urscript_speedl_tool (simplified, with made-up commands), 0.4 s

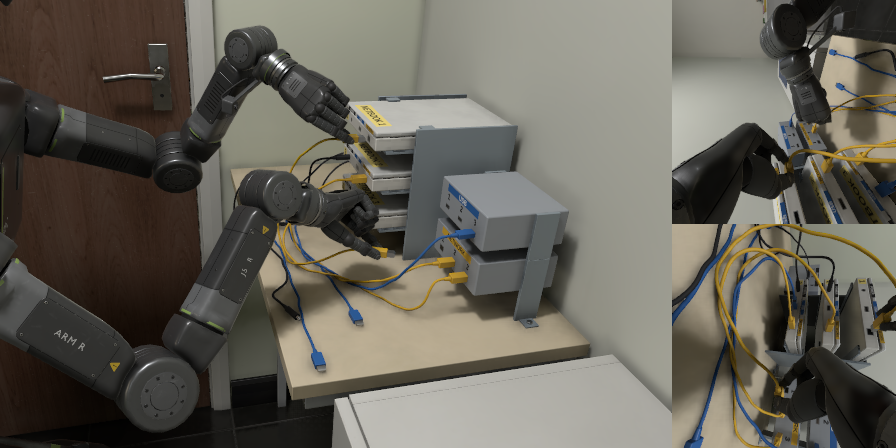R 84 493 876, 76 64 -12, 22 -7 97, 2, tips 12 34 125, 16 59 127, 7 45 63, -10 44 56, -22 42 51. L 30 342 998, 76 63 16, -27 7 96, 3, tips 13 -34 125, 16 -59 126, 7 -45 62, -10 -43 56, -22 -42 51. Base. Camera 576, 2 46 89, 100 -4 0

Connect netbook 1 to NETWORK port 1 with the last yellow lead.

right: speedl(in_tool([-0.031, 0.032, 0.049, -0.40, 0.04, -0.34]), a=5)
right: rq_move(255)
right: set_thumb([0.001, 0.003, 0.000])
right: set_index([0.000, -0.003, -0.002])
right: set_middle([0.000, 0.000, 0.000])
right: set_ring([0.000, 0.000, 0.000])
right: set_little([0.000, 0.000, 0.000])
left: speedl(in_tool([0.000, 0.000, 0.000, 0.00, 0.00, 0.00]), a=5)
left: rq_move(255)
left: set_thumb([0.000, 0.000, 0.000])
left: set_index([0.000, 0.000, 0.000])
left: set_middle([0.000, 0.000, 0.000])
left: set_ring([0.000, 0.000, 0.000])
left: set_little([0.000, 0.000, 0.000])
set_base([0.000, 0.000, 0.000])
